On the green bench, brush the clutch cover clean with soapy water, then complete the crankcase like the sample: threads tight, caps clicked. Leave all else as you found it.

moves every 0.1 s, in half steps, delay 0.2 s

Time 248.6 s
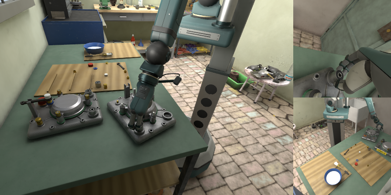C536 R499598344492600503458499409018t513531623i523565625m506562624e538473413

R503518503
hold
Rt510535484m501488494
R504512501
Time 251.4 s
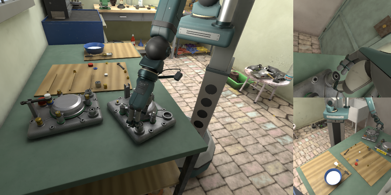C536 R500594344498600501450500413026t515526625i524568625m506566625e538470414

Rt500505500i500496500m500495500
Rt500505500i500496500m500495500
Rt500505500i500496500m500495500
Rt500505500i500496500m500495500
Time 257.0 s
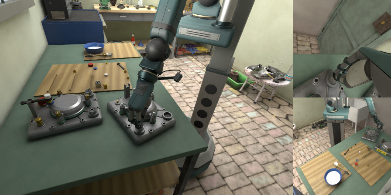C536 R500596344500600500448500415000t516545622i524555626m505549625e538471414

R502520501t500513495i498493497m500495497
R501526503t502526487i496486493m499489493
R501532503t504532482i496483492m499486491
R502536507t504531482
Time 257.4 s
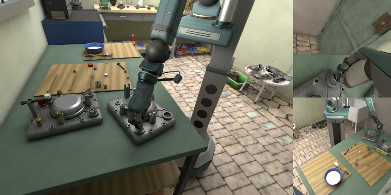C536 R500597343499600499448498415000t516547621i524552625m505548623e537472413

R501538504i498482492
R496540505i502481491
R497540508t504532482
R500538513
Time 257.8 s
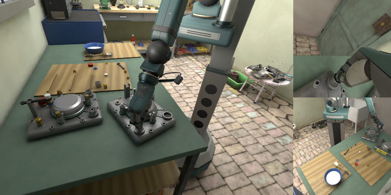C536 R500597342499600497448497415000t516547622i517554625m506545622e538473412

R503538514t503529484i498483492m498491494
R507538517m498490494
R505538515t502524487i498485493m499492495
R502538511t501519491i499486495m499494497
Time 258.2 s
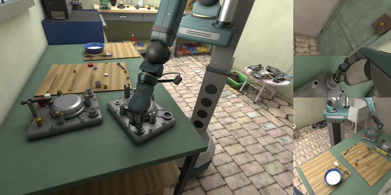C536 R499597342498600497448497415000t517549622i522555625m506545622e537473413

Rt501514493i499489496m500496498
Rt502515493
Ri497490496m499495497
Rt501517492
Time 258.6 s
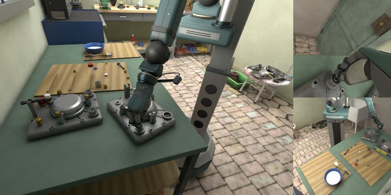C536 R499597343498600497448496415000t517549622i524553625m507546622e537473413

R502534507t500517492i496487495m498494497
R502522507t500518491m498493497
R502508507m499493496
R498486510t502519490i497486494m500493496
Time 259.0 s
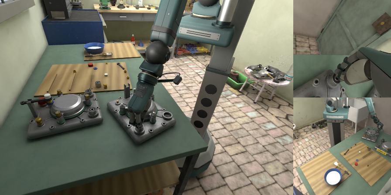C536 R500597343499600498448498415000t517551622i524555625m506546622e537473413

R494464511t502520489
R490454511502502501500t501521488i496484493m498492495
R488460509t502521488
R492478505i496484493
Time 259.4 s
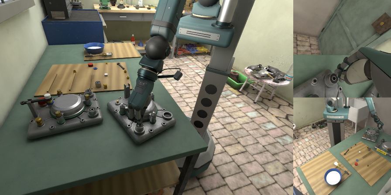C536 R499592344500600500448499415000t517552621i525555625m505543621e538469414

Rt503521488i496483493
Rt503522487i495483492m499496498
Ri494484493
R500500500t501516490i497486494m499497499
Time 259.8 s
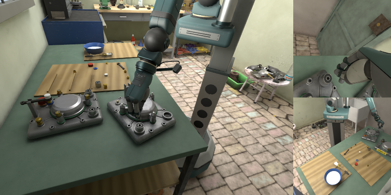C536 R498589345500600500447500415000t517553621i525554625m506541620e538465416

R500492500t501512492i499488495m499501501
R499476502t499496498i500500499m499510504
R487462512500504500500t497475503i501514502m499525507
R466454537500508500500t498469503i501521502m498526506
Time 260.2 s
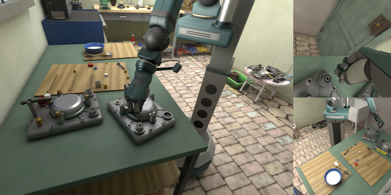C536 R498587345500600500447500415000t516553620i525554625m505541620e538465417

R442460560502512501500t497469503i501517501
R426478575501516503500t499483501i499509500m500513501
R420496582501518503500t500493501i499502499m501508501
R416502585501518503500i499500499m502505500
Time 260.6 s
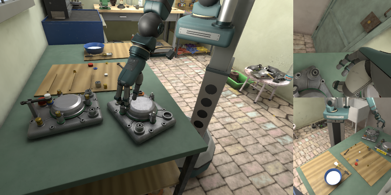C536 R490579354499600501442500419032t514523623i526573627m503566626e537458422

R418502587504518501500t501500501
R419500588504518501500t501501501i499500500
R421500590503518503500
R428500595501518503500t501502500i499499499m501500499
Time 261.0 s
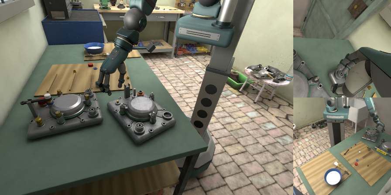C536 R473579371498600502432500427039t514519624i525574626m505573626e530457430

R434500600501518503500
R441500604503518503500m501500500
R444500607504518501500
R448500609504518501500
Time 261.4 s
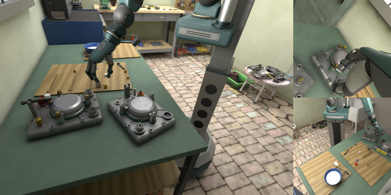C536 R459579390497600503423499437037t515521624i524573625m506572625e524456439

R449504607504518501500
R448514603503518503500
R456538588502516501500
R469568561502510501500
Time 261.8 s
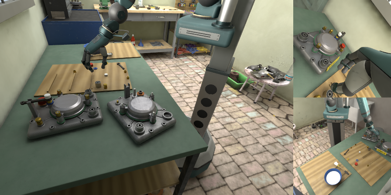C536 R449580411496600506415500447037t515521624i524573625m506573625e519454448

R484580533502504501500
R495568515
R498542506
R501520503
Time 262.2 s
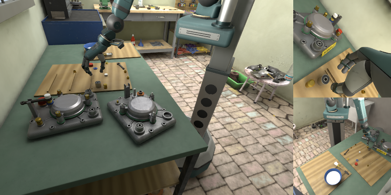C536 R444593422496600507412500453037t515521624i524573625m506573625e511462452

hold
R500500500
hold
R501504498
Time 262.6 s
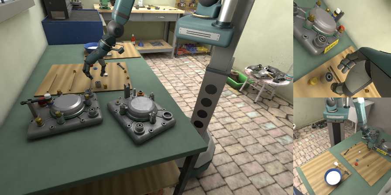C536 R443597422496600507412500453037t515521624i524573625m506573625e508467451

R505514493
R508524490500498500500
R506530489
R505532493
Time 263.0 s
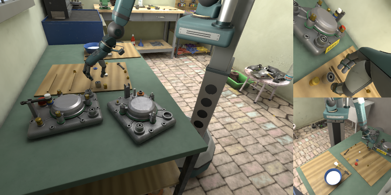C536 R444599421496600507412500452037t515521624i524573625m506573625e508468451

R503528497
R503518499
R500508500499500502500
hold
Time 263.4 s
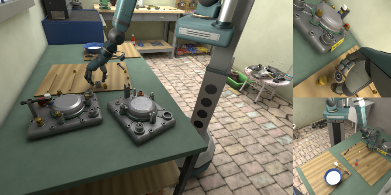C536 R445605420496600507413500452037t515521624i524573625m506573625e506472449

hold
hold
Rt500504501i500496501m500495500
hold
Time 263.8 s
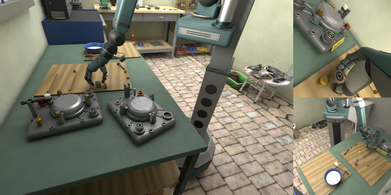C536 R445605420496600507413499452037t515521624i524573625m506573625e506473449

Rt500504500i500495500m500495500
Rt500506500i500493500m500494500
Ri500493500m500495500
Rt500505500i500494500m500494500
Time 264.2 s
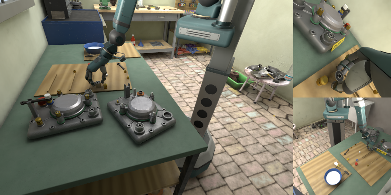C536 R445605420496600507413499452028t515525625i524568626m506567626e506473449

Rt500504499i500497499m500498499
Rt501513496i499494497m500495497
Rt502522493i498490497m500492496
Rt502525491i498488496m499490495
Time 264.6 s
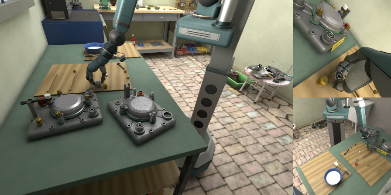C536 R445605420496600507413499452022t515527625i524564626m506564626e506473449

R500492500i498487496m499489496
R500482500
R500472500t502522493
R500466500
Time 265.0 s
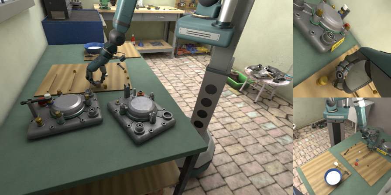C536 R445604420496600507413499452019t516530624i524564626m506563625e506473449

R502472501
hold
hold
hold
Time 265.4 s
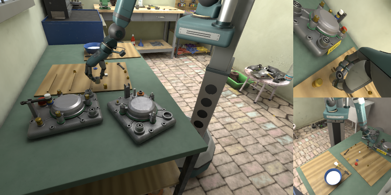C536 R445599420495600507413499452019t515529624i525564626m506563625e508468450

R500482500
R500462500
R500432500
R503412499
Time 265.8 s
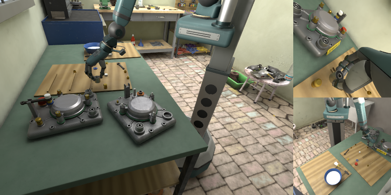C536 R445597420495600507413499452019t515529624i525564626m506563625e508467450

R514404486501496498500
R532416469501492498500
R553448447500486500500
R570480430500480500500
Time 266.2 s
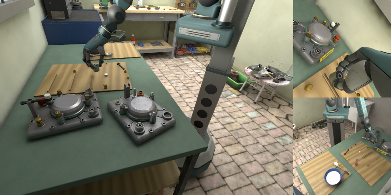C536 R447579418496600507413500450019t515529624i525564626m506563625e516455452

R577498421500478500500
R578500420500478500500
R580500418500478500500
R582500419501476498500
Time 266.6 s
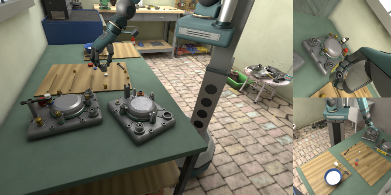C536 R460575405494600506421499439019t515529624i525564626m506563625e524449448

R584500420501476498500
R585500422500478500500
R591498431498478499500
R598500440498478499500
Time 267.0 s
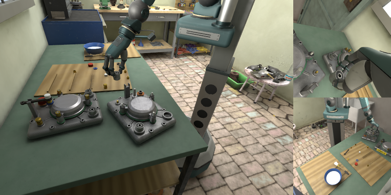C536 R476575388494600506432500426019t516529624i525564626m506563625e531448441

R603500446500476500500
R605500451500476500500
R604498453500476500500
R605500455500476500500
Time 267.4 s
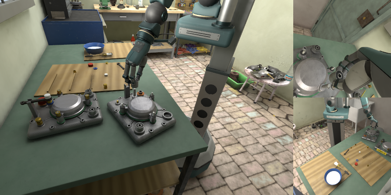C536 R496575377493600505445500416019t516529624i525564626m506563625e539446435

R603504456501476498500
R596512458499478497500
R579532465498482499500
R556552475498488499500
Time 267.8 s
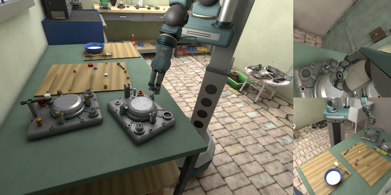C536 R516576368492600504460500408019t516529624i525564626m506563625e548445430

R533564486501494498500
R515566493
R507558498500498500500
R503542499
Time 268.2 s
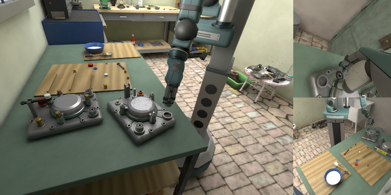C536 R526586363492600503467500405019t516529624i525564626m506563625e550451422

R500522500
hold
hold
hold
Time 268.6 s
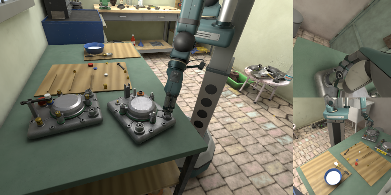C536 R526594363492600503468500405019t516529624i525564626m506563625e548458416

R502506501
R504514501
R504514501
R502512501
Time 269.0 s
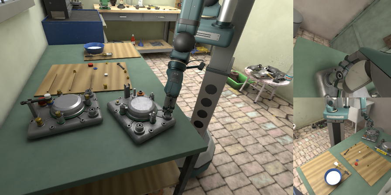C536 R526595363492600503468500405019t516529624i525564626m506563625e548458416

R500510500
R500510500
R500508500
R502510501
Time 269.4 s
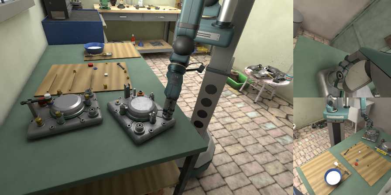C536 R527597363492600502468500405019t515529624i524564625m506563625e548460415

hold
hold
hold
R501512503t504532486i496482493m500484492
